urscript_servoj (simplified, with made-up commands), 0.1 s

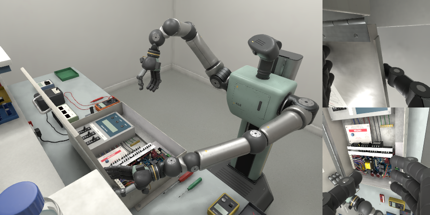R joints 160 37 -135 84 -76 41 -49, 585 -318 349, 39 10 -91, -92 4 -39, 41, tips 0 -31 145, 23 29 147, 0 29 147, -23 29 147. L joints 87 -3 -92 25 -1 -6 -7, 962 -50 195, 92 -39 -9, 40 91 14, 69, tips 0 13 145, 23 -74 147, 0 -74 147, -23 -74 147. Torso joints 542. Camera 1138 431 874, -54 -62 -57, -75 66 -1
right: servoj([2.7882, 0.6395, -2.3636, 1.4667, -1.3316, 0.7193, -0.8636])
right: rq_move(171)
right: set_thumb([0.000, -0.031, 0.145])
right: set_index([0.023, 0.029, 0.147])
right: set_middle([0.000, 0.029, 0.147])
right: set_ring([-0.023, 0.029, 0.147])
left: servoj([1.5234, -0.0561, -1.6092, 0.4399, -0.0247, -0.0965, -0.1253])
left: rq_move(115)
left: set_thumb([0.000, 0.013, 0.145])
left: set_index([0.023, -0.074, 0.147])
left: set_middle([0.000, -0.074, 0.147])
left: set_ring([-0.023, -0.074, 0.147])
set_torso([0.542])

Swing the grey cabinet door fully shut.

right: rq_move(170)
right: set_ring([-0.023, 0.028, 0.147])
left: servoj([1.5254, -0.0542, -1.6064, 0.4442, -0.0204, -0.0988, -0.1253])
left: rq_move(114)
left: set_index([0.023, -0.073, 0.147])
